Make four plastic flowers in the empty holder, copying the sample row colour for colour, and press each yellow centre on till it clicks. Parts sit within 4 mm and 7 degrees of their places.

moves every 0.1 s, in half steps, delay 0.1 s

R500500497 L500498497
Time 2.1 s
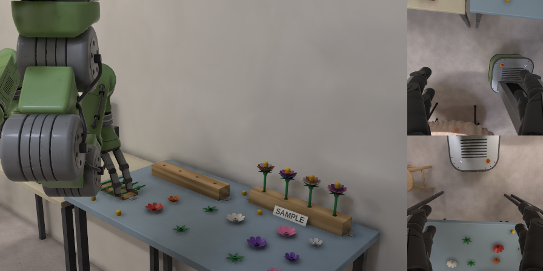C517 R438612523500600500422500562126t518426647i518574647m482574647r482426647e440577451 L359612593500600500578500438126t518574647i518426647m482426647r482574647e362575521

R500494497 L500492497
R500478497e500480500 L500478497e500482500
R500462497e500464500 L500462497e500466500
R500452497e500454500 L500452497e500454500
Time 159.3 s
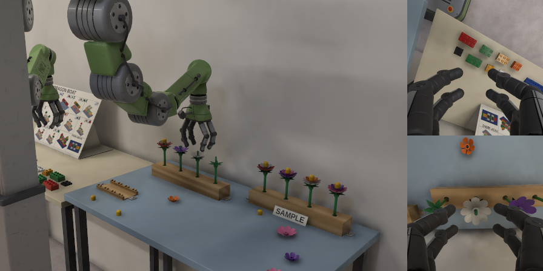C517 R496623641500600501426500568057t518464646i518536646m482536647r482464646e461576573 L353618679500600500404500528037t518526647i518474647m482475647r482526647e360571604

R556480426499510501500
R567514414499512501500
R568530413499512499500
R567532414499510499500
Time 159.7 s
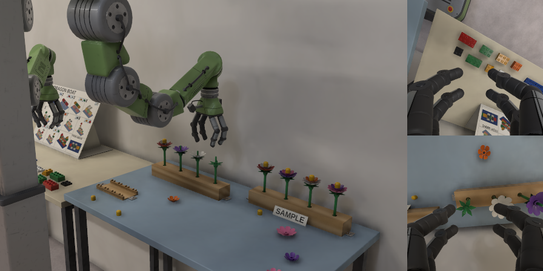C517 R507617628500600501432499573057t518464646i518536646m482536647r482464646e464576566 L353618679500600500404500528037t518526647i518474647m482475647r482526647e360571604

R564534415499510499500
R564532415500512500500
R564532415500512500500
R564532415499510499500
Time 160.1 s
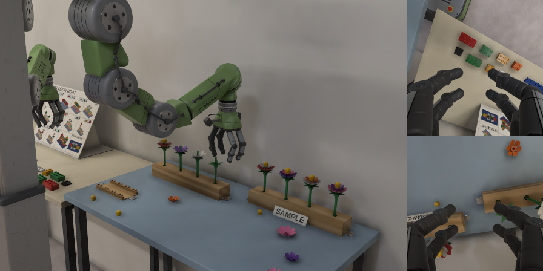C517 R521624610500600501438499578057t518464646i518536646m482536647r482464646e467580558 L353618679500600500404500528037t518526647i518474647m482475647r482526647e360571604

R564532415499510499500
R564532415499512499500
R564530417500512500500
R564532417500512500500
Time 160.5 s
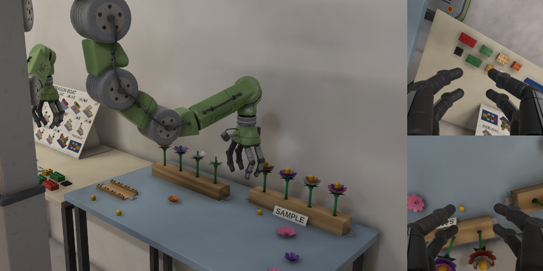C517 R535631593500600500444500583057t518464646i518536646m482536647r482464646e471582551 L353617679500600500404500528037t518526647i518474647m482475647r482526647e360571604

R564532417499510499500
R562532416500510497500
R562530416500510497500
R561532417499512499500
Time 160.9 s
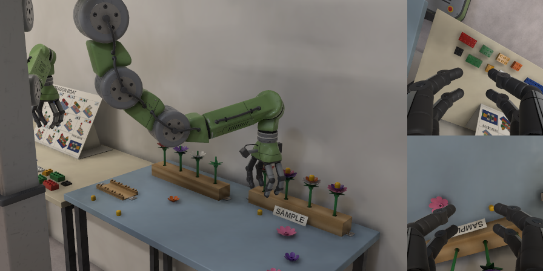C517 R548638575499600500451499587057t518463646i518536646m482536647r482464646e477581546 L353617679500600500404500528037t518526647i518474647m482475647r482526647e360571604

R561536420499512499500
R546540439500510497500
R526540464500506497500
R507532487499504499500
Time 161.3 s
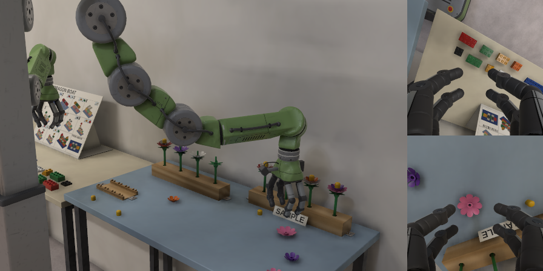C517 R561646560499600500458499591057t518463646i518536646m482536647r482464646e486579542 L353617679500600500404500528037t518526647i518474647m482475647r482526647e360571604

R500514497
hold
hold
hold
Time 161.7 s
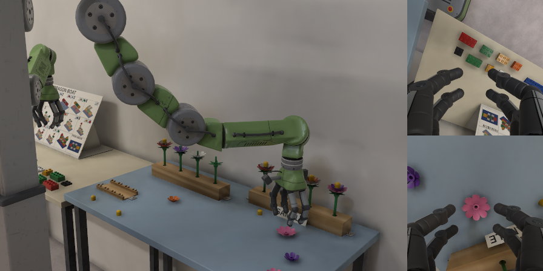C517 R562651558500600500460500592057t518463646i518536646m482536647r482464646e487578541 L353617679500600500404500528037t518526647i518474647m482475647r482526647e360571604

hold
hold
R497498500
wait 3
R499518501
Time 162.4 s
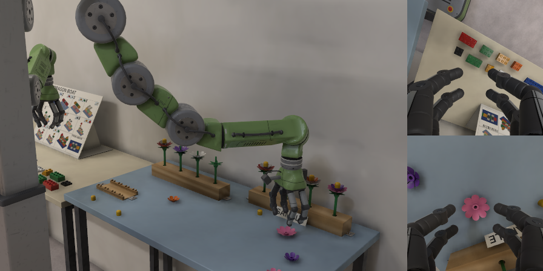C517 R562650558500600500460500592057t518463646i518536646m482536647r482464646e487579541 L353617679500600500404500528037t518526647i518474647m482475647r482526647e360571604

R499536501
R497542500
R497536500
R497528500501500499500
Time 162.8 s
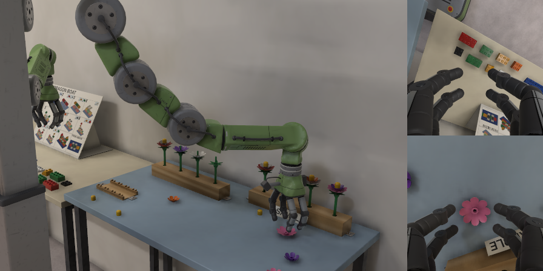C517 R562658558500600500460500592057t518463646i518536646m482536647r482464646e488578542 L353617679500600500404500528037t518526647i518474647m482475647r482526647e360571604

R497522500
R499512499
hold
hold
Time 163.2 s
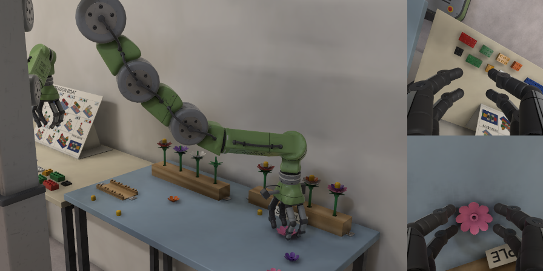C517 R562662559500600500460500591057t518463646i518536646m482536647r482464646e489578542 L353617679500600500404500528037t518526647i518474647m482475647r482526647e360571604

hold
R499498499t500505500i500495500m500495500r500505500
R498500496
Rm500495500
Rt500504500i500495500m500495500r500505500
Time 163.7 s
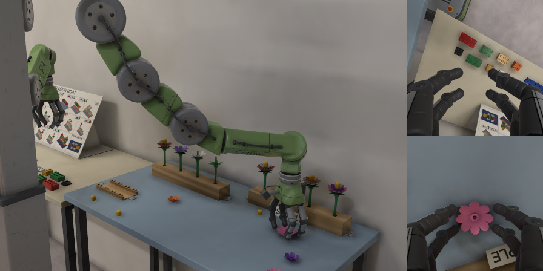C517 R562662558500600500460500592049t518468646i518533646m482533647r482467646e489578542 L353617679500600500404500528037t518526647i518474647m482475647r482526647e360571604

Rt500504500i500495500m500495500r500505500
Rt500504500
Ri500496499m500495499r500504499
hold
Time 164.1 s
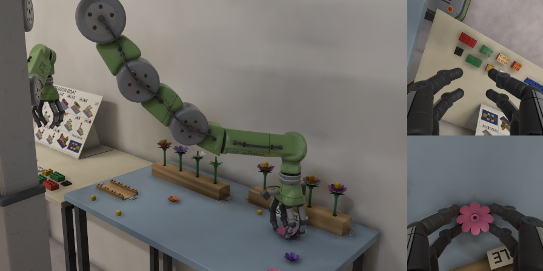C517 R562662558500600500460500591043t518471646i518529647m482529647r482471647e489578542 L353617679500600500404500528037t518526647i518474647m482475647r482526647e360571604

hold
R499496499m500497499
hold
R497490500
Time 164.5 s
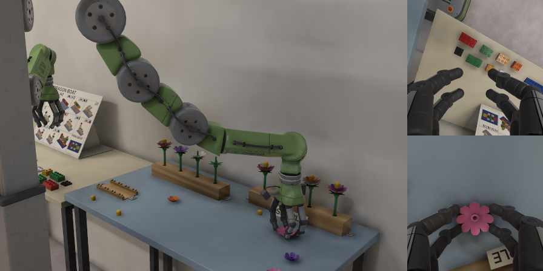C517 R562662558500600500460500591042t518471647i518529646m482529647r482471646e489578542 L353617679500600500404500528037t518526647i518474647m482475647r482526647e360571604

R495466506500496500500
R488442516500494500500
R470434538500490500500
R451442561500488500500
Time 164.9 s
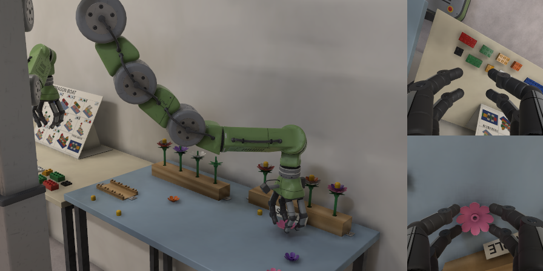C517 R561656560500600500458500591042t518471647i518529646m482529646r482471646e486579542 L354617679500600500404500528037t518526647i518474647m482475647r482526647e360571604

R442448577500488500500
R439454583499488501500
R439456583500486503500
R440456581501486501500
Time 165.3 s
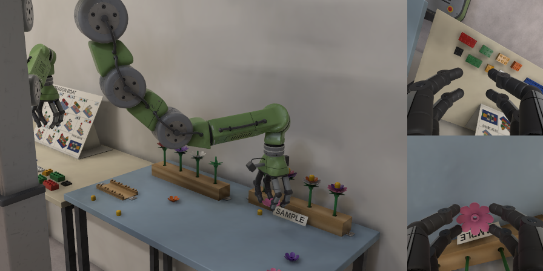C517 R549643576501600499449501586042t518471647i518529646m482529646r482471646e476582547 L353617679500600500404500528037t518526647i518474647m482475647r482526647e360571604

R439456580501488501500
R439456580501488501500
R439456580500486503500
R442454580499486501500
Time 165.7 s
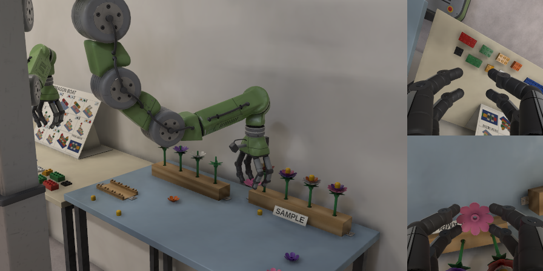C517 R538636591501600500442500582042t518471647i518529646m482529646r482471646e472582551 L353617679500600500404500528037t518526647i518474647m482475647r482526647e360571604

R442456580500488500500
R442456580501488501500
R440456578501488501500
R440456578501486501500
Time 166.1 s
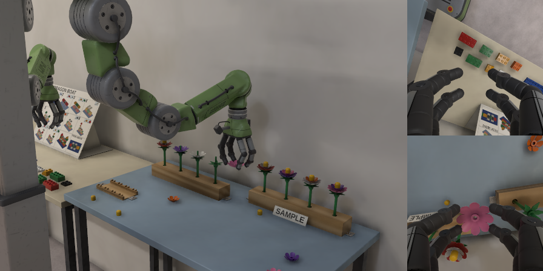C517 R525626608501600500435501576042t518471647i518529646m482529646r482471646e469580557 L353618679500600500404500528037t518526647i518474647m482475647r482526647e360571604

R440460578501486501500
R446466572501488501500
R462492549500492500500
R480518525500494500500
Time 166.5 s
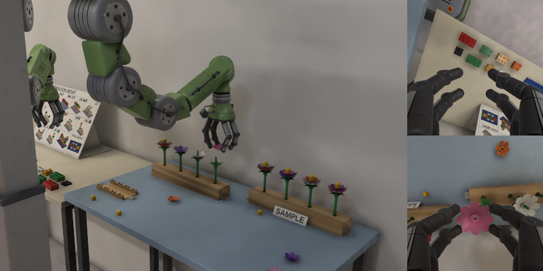C517 R513618624500600500428500569042t518471647i518529646m482529646r482471646e467576566 L353618679500600500404500528037t518526647i518474647m482475647r482526647e360571604

R493520507
hold
R501498496
hold
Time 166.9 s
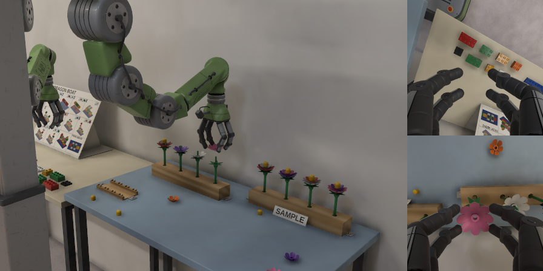C517 R511621628500600500426500568042t518471647i518529646m482529646r482471646e466576567 L353618679500600500404500528037t518526647i518474647m482475647r482526647e360571604

R500502497
R501514499
R501526499
R501530499
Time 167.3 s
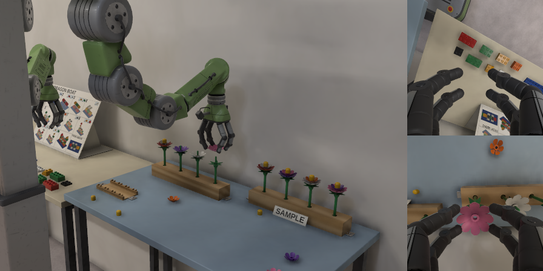C517 R511622628501600500426500567042t518471647i518529646m482529646r482471646e466577567 L353618679500600500404500528037t518526647i518474647m482475647r482526647e360571604

R500526497
R500530497
R500534497
R500522497
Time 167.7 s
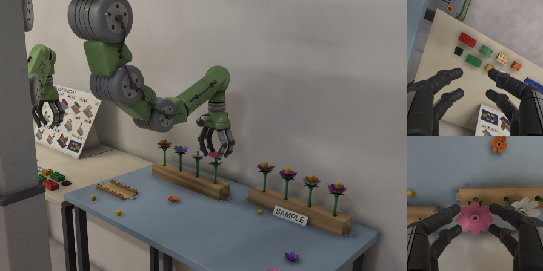C517 R511629628500600500426500568042t518471647i518529646m482529646r482471646e466579567 L353618679500600500404500528037t518526647i518474647m482475647r482526647e360571604

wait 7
Rt500501500i500499500m500499500r500502500
Rt500499500i500499500m500499500r500501500
Ri500501500m500501500r500499500
Rt500498500i500502500m500502500r500498500
Rt500498500i500503500m500503500r500497500
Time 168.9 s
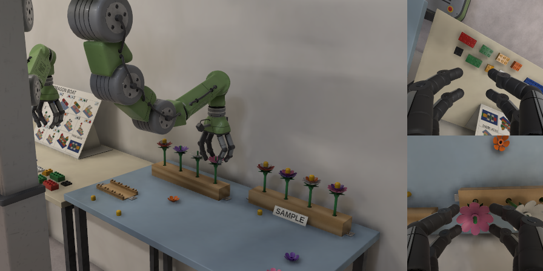C517 R511632628500600500426500568043t518470647i518529646m482529646r482470646e465579566 L353618679500600500404500528037t518526647i518474647m482475647r482526647e360571604

Rt500497500i500503500m500503500r500497500
Rt500495500i500505500m500506500r500495500
Ri500505500
hold
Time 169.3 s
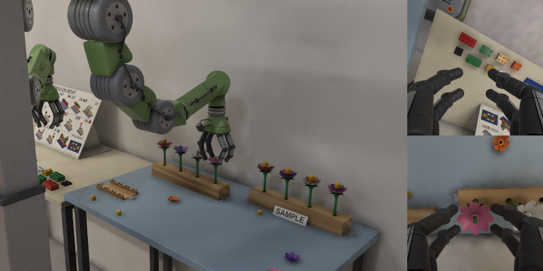C517 R511632628500600500426500568050t518467647i518532646m482533646r482467646e465579566 L353618679500600500404500528037t518526647i518474647m482475647r482526647e360571604

Rr500498500
R500496497
R500494497
R500476494
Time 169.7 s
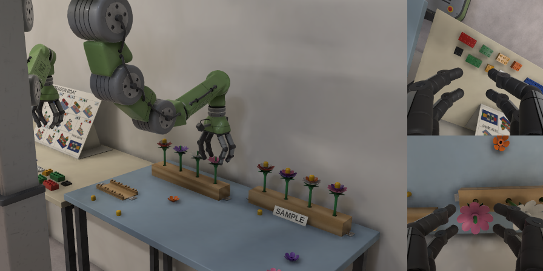C517 R511631628500600500426500568056t518464647i518536646m482536646r482464646e465579566 L353618679500600500404500528037t518526647i518474647m482475647r482526647e360571604

R500450494
R506446470500502500500
R515468432500506500500
R521494402499506501500
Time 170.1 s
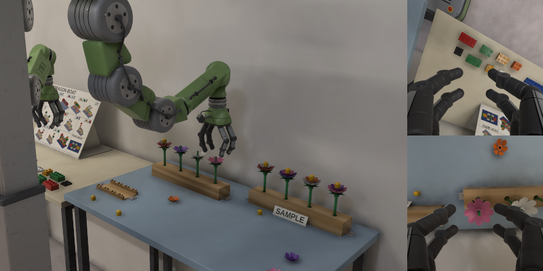C517 R513623622501600500428500569056t518464647i518536646m482536646r482464646e465579563 L353618679500600500404500528037t518526647i518474647m482475647r482526647e360571604

R526510390499506501500
R526520387499506501500
R526524387500506500500
R525524389500506500500
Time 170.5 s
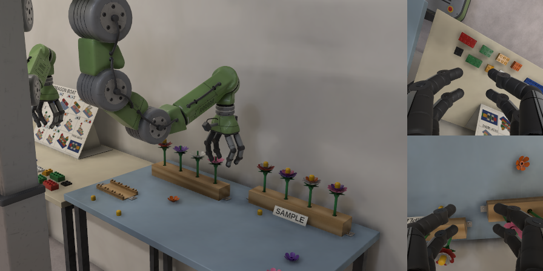C517 R518626599500600501430499572056t518464647i518536646m482536646r482464646e462583550 L353617679500600500404500528037t518526647i518474647m482475647r482526647e360571604

R525522392497508500500
R525522389497508500500
R525522389499506499500
R525522389499506499500
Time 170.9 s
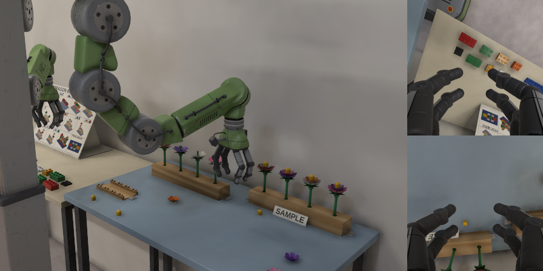C517 R524630576500600501434499575056t518464647i518536646m482536646r482464646e457586540 L353618679500600500404500528037t518526647i518474647m482475647r482526647e360571604

R523524390497506500500
R525522389499506501500
R526522390500506500500
R526522390499506499500
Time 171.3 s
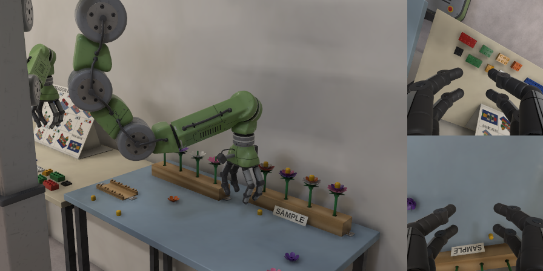C517 R528635556499600501437499578056t518464647i518536646m482536646r482464646e456587536 L353617679500600500404500528037t518526647i518474647m482475647r482526647e360571604

R525522392499506499500
R523522390499506499500
R523520390499506499500
R526520390497508500500
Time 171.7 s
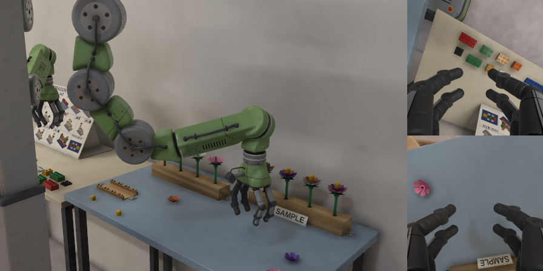C517 R534640533500600501440499580056t518464647i518536646m482536646r482464646e457588532 L353617679500600500404500528037t518526647i518474647m482475647r482526647e360571604

R526522390497508500500
R525522392499506499500
R524526396499506499500
R519532416
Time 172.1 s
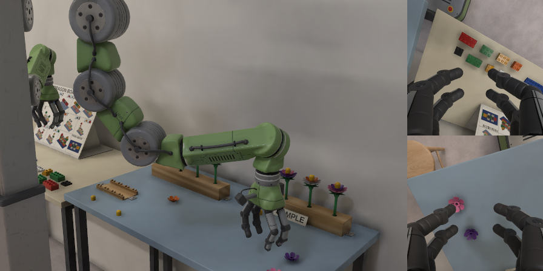C517 R540645508500600501445499583056t518464647i518536646m482536646r482464646e465587525 L353617679500600500404500528037t518526647i518474647m482475647r482526647e360571604

R511538450499504499500
R504532481
hold
R499502501
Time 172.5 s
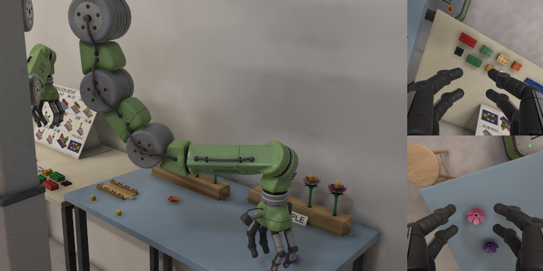C517 R542651502500600501446499584056t518464647i518536646m482536646r482464646e468587522 L354617679500600500404500528037t518526647i518474647m482475647r482526647e360571604

hold
R499498499
R499508499t500505500i500495500m500495500r500505500
R499526501
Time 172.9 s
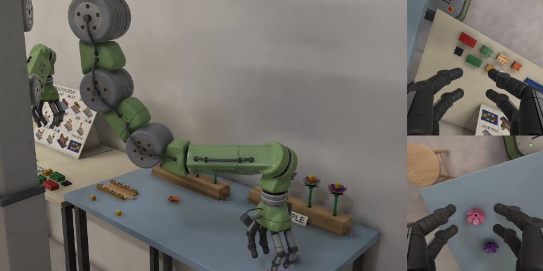C517 R542652502500600500446500584055t518465647i518536646m482536646r482464646e468587522 L353617679500600500404500528037t518526647i518474647m482475647r482526647e360571604

R497536503t500505500m500495500
R499536501t500501500i500499500m500498500r500501500
R500530500t500503499i500496499m500495499r500505499
R497526500t500502500i500498500m500498500r500502500
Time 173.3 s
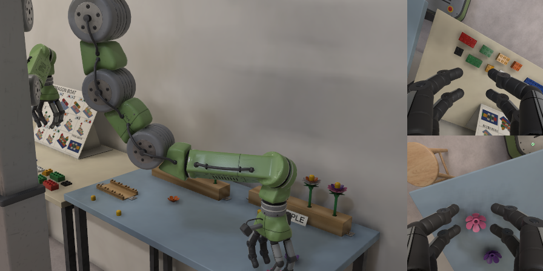C517 R542659502500600500446499584047t518469647i518532646m482532647r482468646e468587522 L353617679500600500404500528037t518526647i518474647m482475647r482526647e360571604

R497518500t500503500i500496500m500496500r500504500
Rt500503500i500497500m500497500r500503500
R499500499t500499500i500500501m500501500r500500501
Rm500502500r500499500
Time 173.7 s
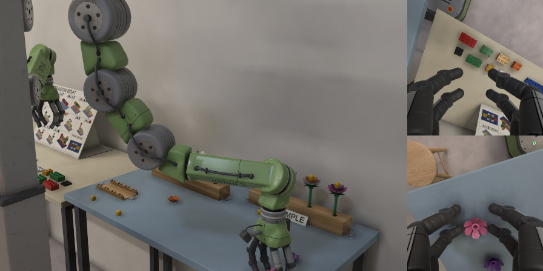C517 R542662502500600500446500584040t518472646i518528646m482528646r482472646e468588522 L353617679500600500404500528037t518526647i518474647m482475647r482526647e360571604

Rt500498500
R499500499t500506500i500495500m500494500r500505500
R499502499t500511500m500490500r500507500
Rt500507500i500494499r500505500
R497500500t500505500i500494500m500496500r500505500
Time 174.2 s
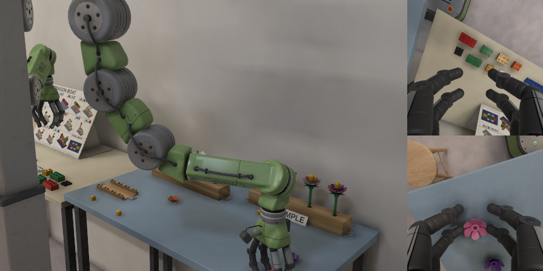C517 R542663502500600500446500584031t518478646i518525647m482524647r482475647e468588522 L353617679500600500404500528037t518526647i518474647m482475647r482526647e360571604

R497500500i500495500m500501500r500500499
Rt500501500i500499500m500497499r500503499
Rt500503499i500496498m500492498r500507498
Rm500492498
R499498499
R499496499
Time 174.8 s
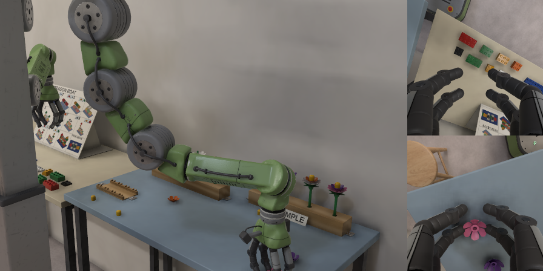C517 R542663502500600500446500584020t518483646i518518645m482523647r482475646e468588522 L353617679500600500404500528037t518526647i518474647m482475647r482526647e360571604

R497480503500498500500
R493452513500494500500
R484440537500490500500
R470450567500488500500
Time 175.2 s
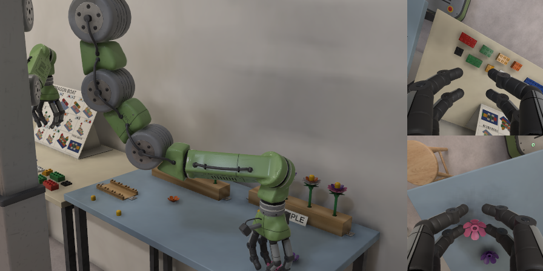C517 R541656504500600500444500583019t518483645i518518645m482523647r482475646e467588523 L354617679500600500404500528037t518526647i518474647m482475647r482526647e360571604

R459464590500486500500
R455470600500486500500
R456474602500486500500
R456474602501486501500
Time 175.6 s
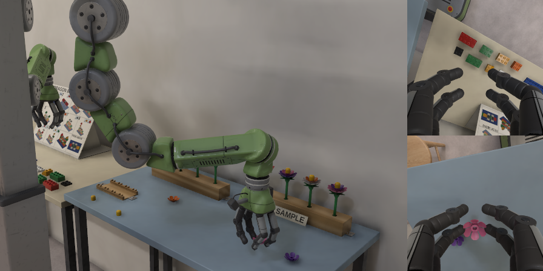C517 R533649522501600499436501577019t518483645i518518645m482523647r482475646e457589529 L353617679500600500404500528037t518526647i518474647m482475647r482526647e360571604

R456476599501484501500
R456476599501484501500
R458476600501486501500
R456474602501486501500
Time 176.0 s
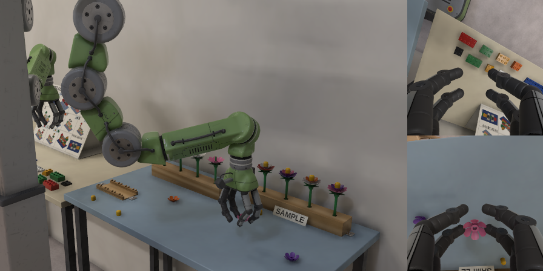C517 R524644543501600499428501570019t518483645i518518645m482523647r482475646e449590532 L353617679500600500404500528037t518526647i518474647m482475647r482526647e360571604

R456474602501486501500
R456474602503486503500
R455474600503486503500
R456474599503484500500
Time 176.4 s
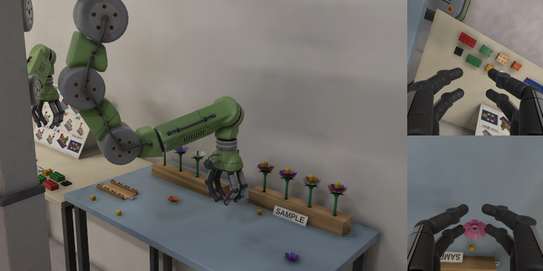C517 R514638567500600499421501561019t518483645i518518645m482523647r482475646e446589534 L353618679500600500404500528037t518526647i518474647m482475647r482526647e360571604

R458476600503484500500
R458474600501486501500e515486525 Le500502500
R456474602501486501500
R458474600501486501500
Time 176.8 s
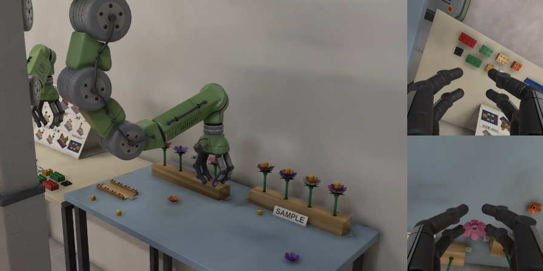C517 R506632588501600499415501553019t518483645i518518645m482523647r482475646e449586539 L353617679500600500404500528037t518526647i518474647m482475647r482526647e360571604

R458474600501484501500
R456472599501484501500
R456474599501486501500
R458474600503486500500
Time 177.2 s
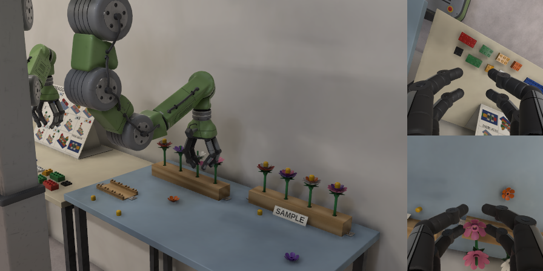C517 R497627609500600499410501543019t518483645i518518645m482523647r482475646e453584549 L353618679500600500404500528037t518526647i518474647m482475647r482526647e360571604

R458474600503486500500
R458474598501486501500
R458472598501486501500
R458472598501484501500
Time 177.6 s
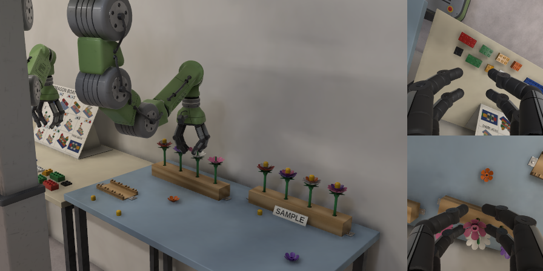C517 R489623628500600499406501535019t518483645i518518645m482523647r482475646e455580560 L353618679500600500404500528037t518526647i518474647m482475647r482526647e360571604

R459474596503486500500
R459478596503486500500
R467494576503488500500
R480516544501490501500
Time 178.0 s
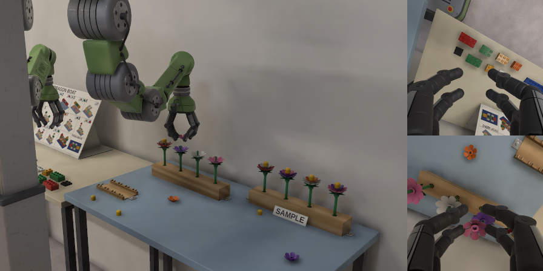C517 R480618648500600499403501525019t518483645i518518645m482523647r482475646e455574575 L353618679500600500404500528037t518526647i518474647m482475647r482526647e360571604

R493524516
R500514503503498500500
hold
hold
